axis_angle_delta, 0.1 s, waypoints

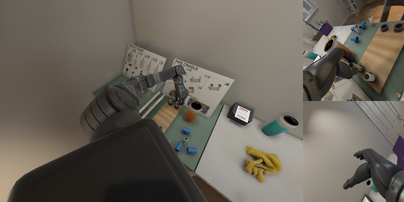R 479 -200 601, 66 75 0, 74 -66 15, 96, tips 15 -12 123, 21 106 124, 4 106 125, -13 107 122, -28 104 102. L 427 400 85, 0 -3 -100, 12 99 -3, 12, tips 16 -34 124, 23 -60 124, 6 -62 125, -10 -43 56, -22 -42 51. Base. Head 61 51. Camera 26 67 694, 30 55 -78, 88 -48 0

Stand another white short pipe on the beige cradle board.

right position: 0.1 0.1 0.0; rotation: 0.18 0.87 -0.47 0.1
left position: -0.1 -0.1 -1.3; rotation: -0.81 0.57 -0.14 0.5; gripper: 0.0; thumb: 0.1 -2.5 -1.0; index: -0.2 1.2 -0.4; middle: -0.1 1.2 -0.5; ring: 0.0 0.0 0.0; little: 0.0 0.0 0.0
base: 0.0 0.0 0.0
head: -0.5 -0.2
